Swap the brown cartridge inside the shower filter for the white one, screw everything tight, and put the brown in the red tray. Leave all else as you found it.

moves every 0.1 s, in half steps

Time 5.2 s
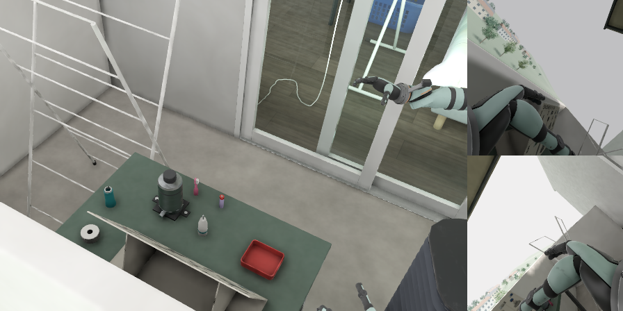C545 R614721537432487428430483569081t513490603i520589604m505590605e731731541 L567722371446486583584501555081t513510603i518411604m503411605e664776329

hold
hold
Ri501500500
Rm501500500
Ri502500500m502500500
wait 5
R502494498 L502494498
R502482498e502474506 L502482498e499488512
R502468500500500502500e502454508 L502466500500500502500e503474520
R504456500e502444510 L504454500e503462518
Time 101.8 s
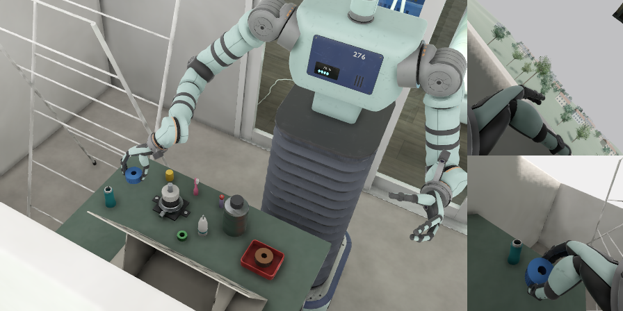C545 R443774497484592464409500541043t513511604i520566605m505567605e488736576 L599694404404486476475501597081t513510603i518411604m503411605e663750486

R518406491500484500500e484486503
R547436476500484500500e501504488
R576466461500486500500e517522473
R590480456500486500500e526530461
R590490456500486500500e530532459
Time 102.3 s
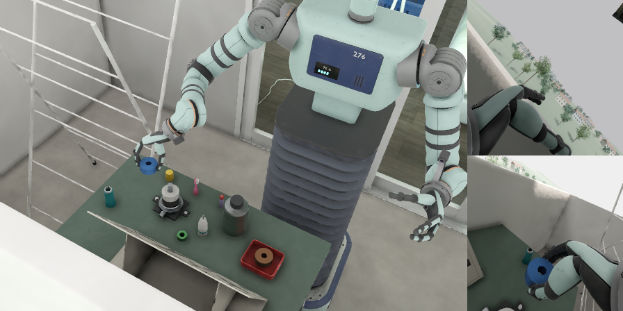C545 R458759490489592462404500527043t513511604i520566605m505567605e489738572 L599694404404486476475501597081t513510603i518411604m503411605e663750486

R576500461500488500500e528526467
R559512473500490500500e521516479
R533524485500494500500
R510530496
R502520502500498498500
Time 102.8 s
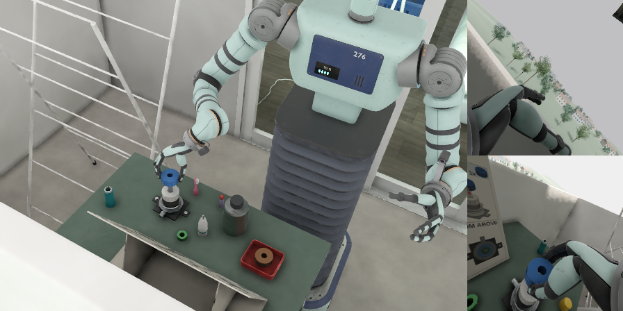C545 R471763483491592462402499520043t513511604i520566605m505567605e494742567 L599694404404486476475501597081t513510603i518411604m503411605e663750486

hold
hold
R498504500
R498508498
R500508500
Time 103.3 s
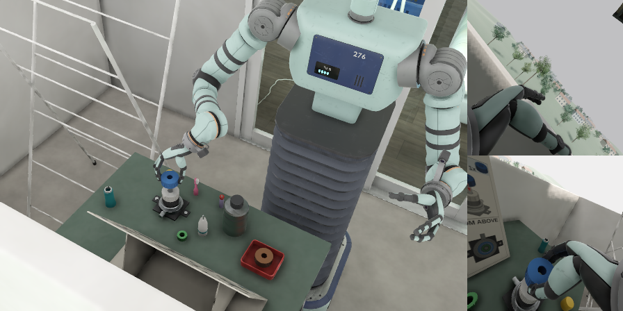C545 R471764483492592462402500520043t513511604i520566605m505567605e493742568 L599694404404486476475501597081t513510603i518411604m503411605e663750486

R500508500
R500510500
R500512502
R500514502t500517498
R502516500
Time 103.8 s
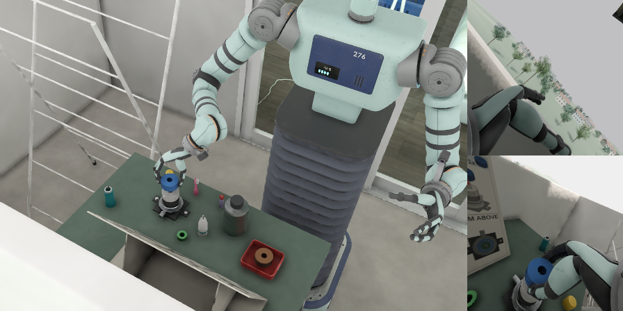C545 R471767483492592462402500520043t513511604i520566605m505567605e493742568 L599694404404486476475501597081t513510603i518411604m503411605e663750486

R502522500
R500528502e494496506
R500526502e492494506
R500518502
R502510500
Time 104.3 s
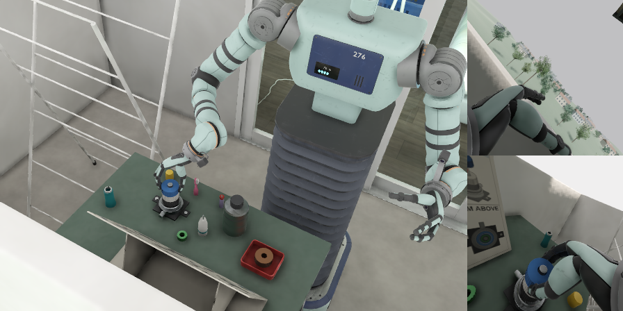C545 R471774483492592462402500520043t512511605i520566605m505567605e492741569 L599694404404486476475501597081t513510603i518411604m503411605e663750486

hold
R500502502
hold
Rt500513498i500493499m500494499
Rt500504500i500498500m500498500
R500502500500502500500t500499500i500501500m500501500
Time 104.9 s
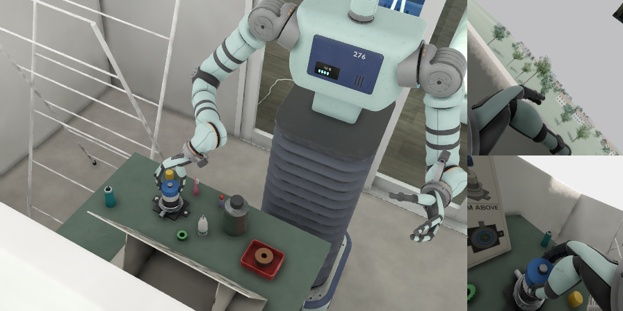C545 R471774483492592462402500520043t513511605i520566605m505567605e493741569 L599694404404486476475501597081t513510603i518411604m503411605e663750486

R500500500t500499500i500502500m500501500
R500492500500498500500t500499500i500502500m500502500
R500472500500494500500t500498500i500502500m500502500
R500452502500490502500t500495500i500505500m500506500
R500452502502480504500t500495500i500506500e473478511
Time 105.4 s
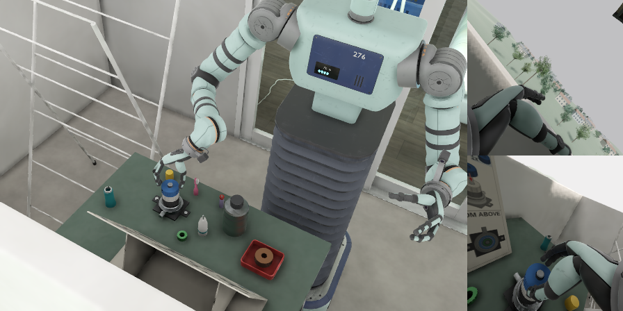C545 R471768483493592462401500516050t513507605i520570605m505570605e492741570 L599694404404486476475501597081t513510603i518411604m503411605e663750486

R500462500504470506500e459464518
R502470496504466506500t500499500e457460520
R502476494504464506500e459458518
R502482490504464506500e463460514
R507488484504466506500e468462507
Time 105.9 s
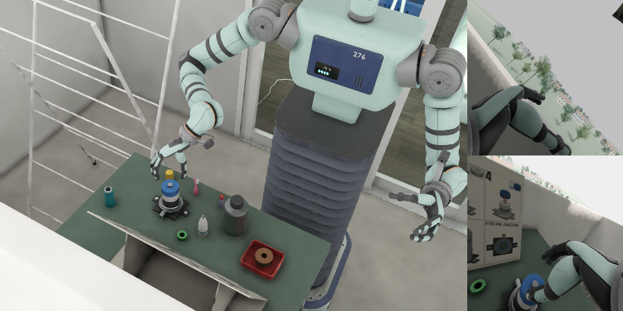C545 R471760482499593464401493484058t513504605i520574605m505574605e481730574 L599694404404486476475501597081t513510603i518411604m503411605e663750486

R509492478504466506500
R509496474504464506500
R509500474504464506500
R509502472504464506500
R509500470502464504500
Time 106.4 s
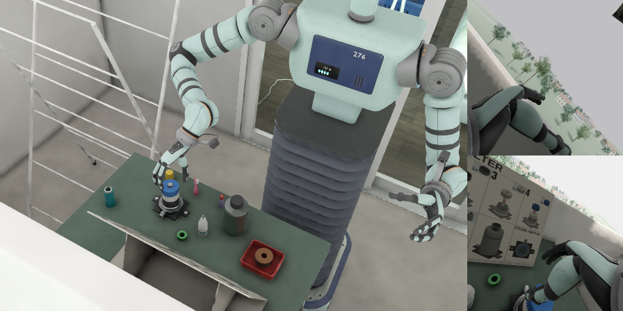C545 R474759475504595469413488452058t513504605i520574605m505574605e474722572 L599694404404486476475501597081t513510603i518411604m503411605e663750486

R511500472502466504500
R511500472504466506500
R511502472504464506500
R511502472504464506500
R509500472504466506500e483474477
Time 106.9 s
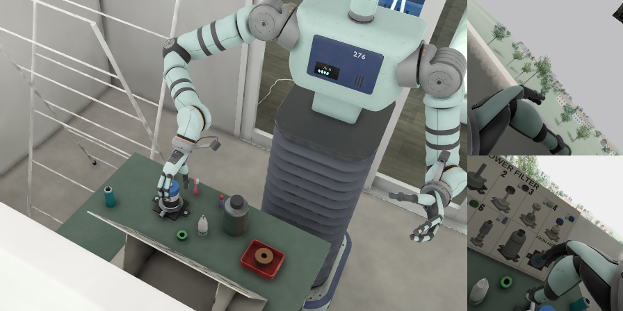C545 R477759467508596475435486425058t513504605i520574605m505574605e470716568 L599694404404486476475501597081t513510603i518411604m503411605e663750486

R511500470504466506500e483472473
R511502470504464506500
R511502472504464506500
R511502474504466504500
R509506476504466504500
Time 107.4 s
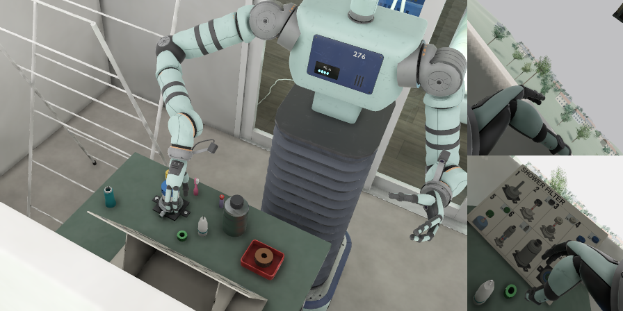C545 R480760459510598482465487407058t513504605i520574605m505574605e466710560 L599695404404486476475501597081t513510603i518411604m503411605e663750486

R507510480504464506500
R507514486504464506500
R504520492504466506500
R502526496504466506500
R502528500504464506500
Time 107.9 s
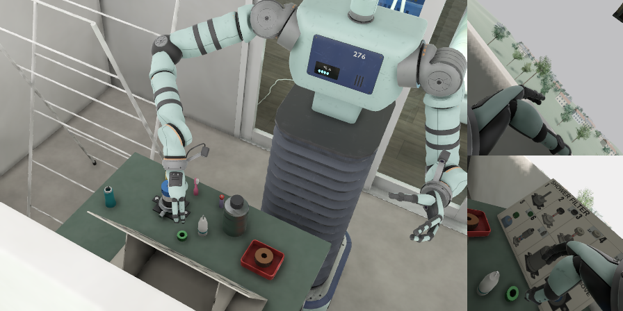C545 R481765455509599489498489401058t513504605i520574605m505574605e464705552 L599694404404486476475501597081t513510603i518411604m503411605e663750486

R500528500504464506500
R500530500504466506500
R502530500504466508500
R502530500504464508500
R500530500504464506500
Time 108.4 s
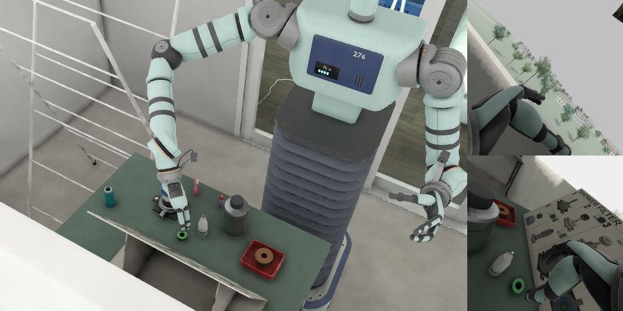C545 R481773455505600495532494406058t513504605i520574605m505574605e465705546 L599694404404486476475501597081t513510603i518411604m503411605e663750486

R502530500504464506500
R502532502504464508500
R502538502504466506500
R502544500502478504500
R502548500502490504500
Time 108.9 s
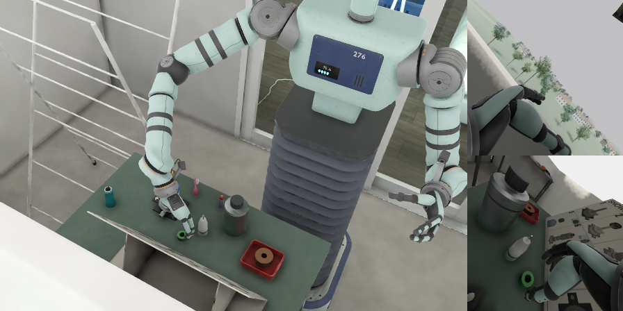C545 R481783455501600499559499419058t513504605i520574605m505574605e471713539 L599695404404486476475501597081t513510603i518411604m503411605e663750486

R502532502
R502510502500498502500
hold
hold
hold
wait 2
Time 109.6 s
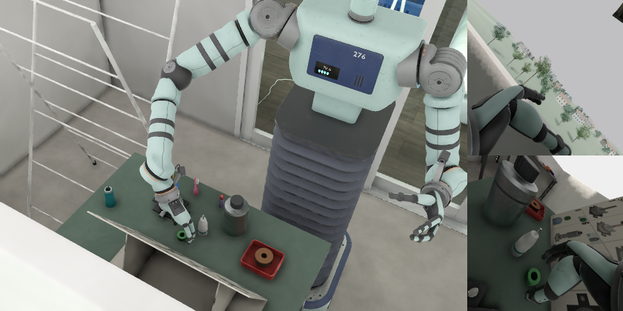C545 R481787455500600500561500421058t513504605i520574605m505574605e472715538 L599695404404486476475501597081t513510603i518411604m503411605e663750486

R498498500
hold
hold
hold
R502508502500502500500t500504500i500495500m500495500
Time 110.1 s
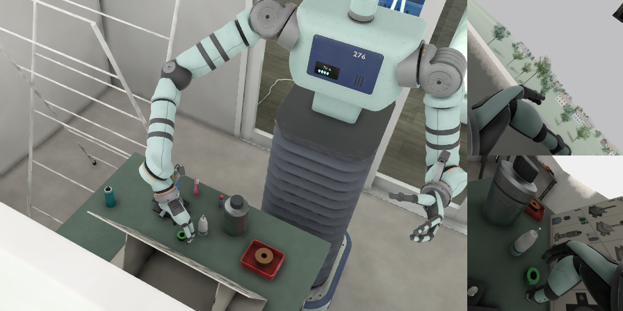C545 R481787455500600500561500421057t513504605i520574605m505574605e472715538 L599695404404486476475501597081t513510603i518411604m503411605e663750486

R504516502
R502520502t500504500i500495500m500495500
R502520502t500504500i500495500m500495500
R502518502t500504500i500495500m500495500
R500512500t500504500i500495500m500495500
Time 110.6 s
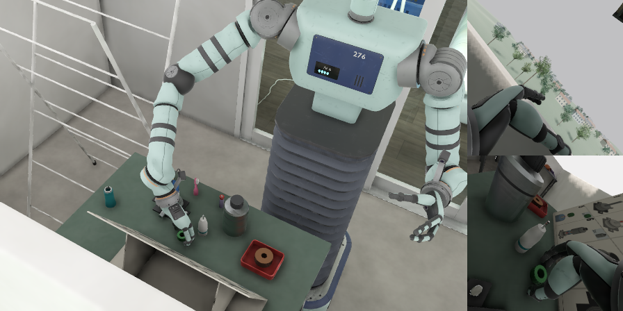C545 R481792455500600500560500420043t513510605i520566605m505566605e474718537 L599695404404486476475501597081t513510603i518411604m503411605e663750486

R500506500t500504500i500495500m500495500
Rt500504500i500495500m500495500
Rt500504500i500495500m500495500
Rt500504500i500495500m500495500
Rt500505500i500495500m500495500
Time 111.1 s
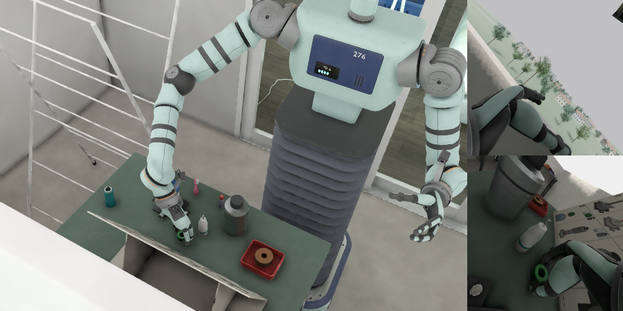C545 R481793455500600500560500420030t513516605i520559605m505558605e475718537 L599695404404486476475501597081t513510603i518411604m503411605e663750486

Rt500505500i500495500m500495500
Rt500505500i500494500m500495500
Rt500505500i500494500m500495500
Rt500502500i500499500m500499500
Rt500508498i499497499m500498499
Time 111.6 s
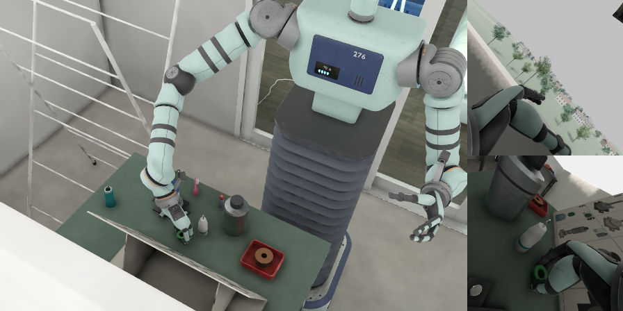C545 R481793455500600500560500420023t513519605i521554606m505554606e475718537 L599695404404486476475501597081t513510603i518411604m503411605e663750486

Rt501515496i499495498m500495497
Rt501518495i498492497m500493497
R502498502
R502494502500498498500t501517495i498490497m499491497
R500474500500486498500
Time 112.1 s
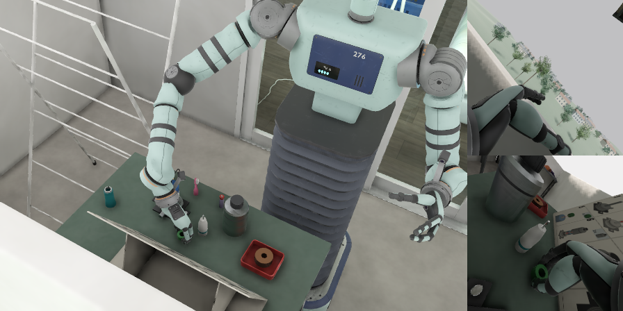C545 R481791455500600500562500422020t513521604i520554605m505554605e474718537 L599695404404486476475501597081t513510603i518411604m503411605e663750486

R500452500500474500500
R500440502500468500500
R500434502500466500500e483464487
R502434500500466500500e485462483
R500434500500466500500
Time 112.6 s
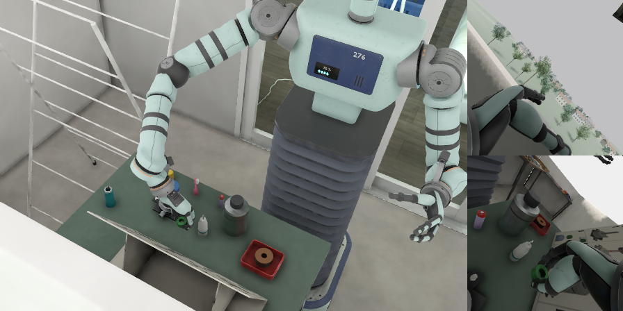C545 R481774455500600499583500444020t513521604i520554605m504553605e471710534 L599695404404486476475501597081t513510603i518411604m503411605e663750486

R500434502500466500500
R498436506502464500500
R495446514502464500500
R491460526500466498500
R484476543500466498500
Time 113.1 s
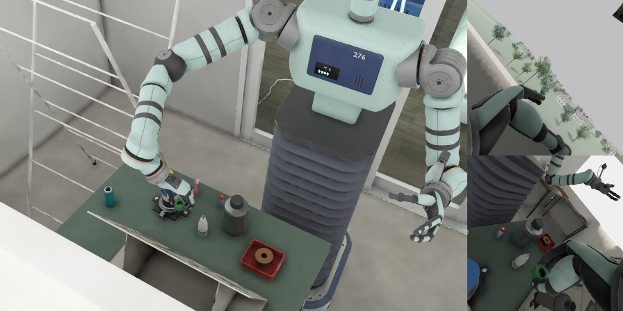C545 R479760459500600499597500475020t513521604i520554605m504553605e468703532 L599695404404486476475501597081t513510603i518411604m503411605e663750486

R479488555502464500500
R479496561502464500500
R477500565502466500500
R477500565502466500500
R479500561502466500500
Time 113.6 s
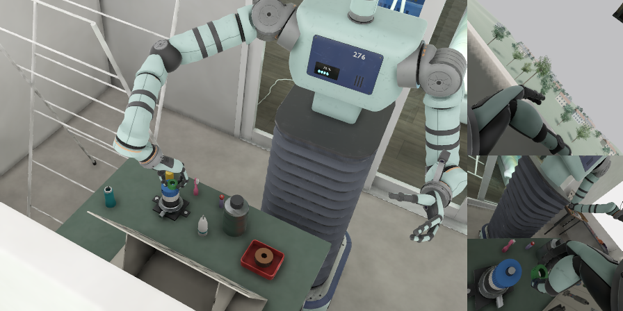C545 R473759476500600499600500508020t513521604i520554605m504553605e465700539 L599695404404486476475501597081t513510603i518411604m503411605e663750486

R482510553502466500500
R486520541500466500500
R493526524500474500500
R500528510502482500500
R502518502502490500500
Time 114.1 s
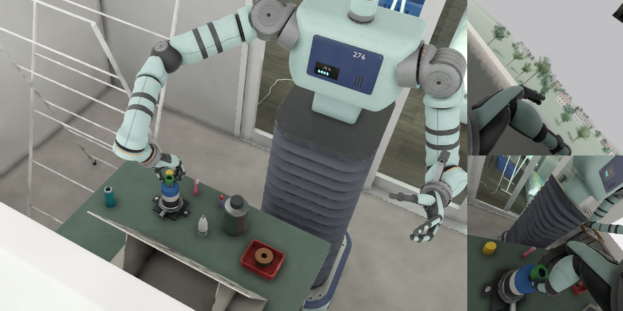C545 R471764483501600500595500532020t513521604i520554605m504553605e465702540 L599695404404486476475501597081t513510603i518411604m503411605e663750486

R502506500
hold
hold
R500504502500500502500
R500510502
R502510502
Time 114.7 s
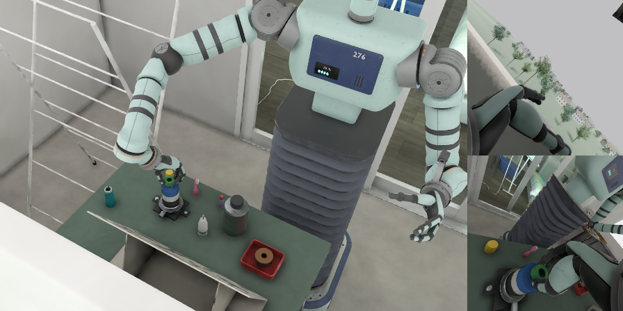C545 R471766483500600500595500533020t513521604i520554605m504553605e466703539 L599695404404486476475501597081t513510603i518411604m503411605e663750486

R502508502
R500508502
R500508502
R502506502
R500508500
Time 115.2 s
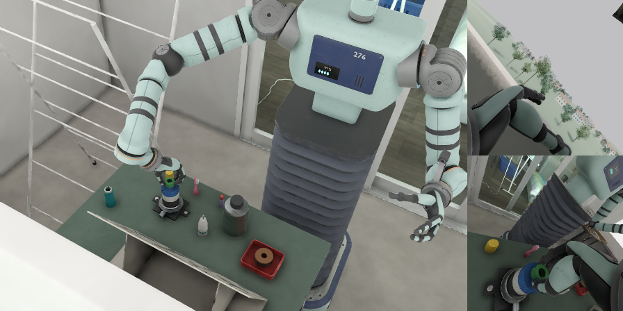C545 R471768483500600500595500533020t512521604i520554605m504554605e466704539 L599694404404486476475501597081t513510603i518411604m503411605e663750486

R500508500500508500500
R498502500500520500500
R498502500500534500500
R498504500500548502500
R498504502500564502500e488492551
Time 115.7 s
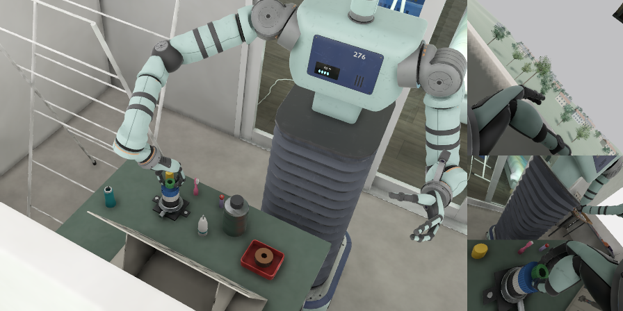C545 R471768483499600500600501502020t513522604i520554605m504554605e465704544 L599694405404486476475501597081t513510603i518411604m503411605e663750486

R498502502498578500500
R496504502498588500500
R496504502500596500500
R496504502500598500500t500515496m501490496
R496504502498596500500e493462562
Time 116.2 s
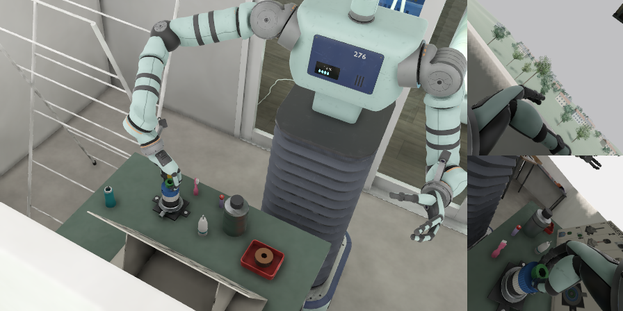C545 R471768483499600501566501425020t513522604i520554605m505554605e463700563 L599694405404486476475501597081t513510603i518411604m503411605e663750486

R496504504498590502500
R496504504498582502500
R498504504498576500500e499482522
R500504504498574498500e509522528
R500504504500576498500
